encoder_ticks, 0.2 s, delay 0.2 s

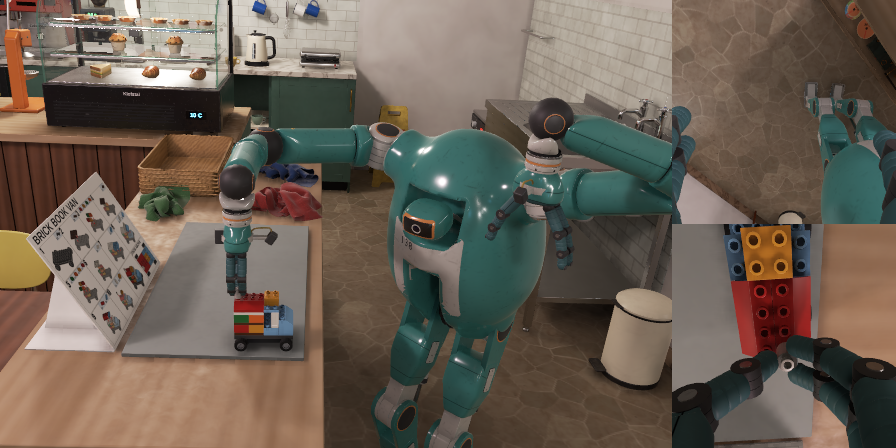R joints 91 50 -71 76 93 -89 -3, 560 -181 147, 3 4 -100, 68 74 5, 5, tips 0 -12 145, 12 10 146, -12 10 146. L joints 102 101 -56 124 -54 107 -36, 286 319 340, 0 0 -100, 0 -100 0, 126, tips 0 75 145, 12 -74 147, -12 -74 147. Torso joints 481. Base. Camera 1292 769 807, -68 -62 -39, -69 72 5
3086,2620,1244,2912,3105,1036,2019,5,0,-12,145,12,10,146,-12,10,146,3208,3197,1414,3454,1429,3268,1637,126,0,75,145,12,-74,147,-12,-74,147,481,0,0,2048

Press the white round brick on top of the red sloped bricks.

3085,2617,1243,2910,3103,1038,2019,0,0,-4,142,12,4,144,-12,3,144,3208,3197,1414,3454,1429,3268,1637,126,0,75,145,12,-74,147,-12,-74,147,481,0,0,2048
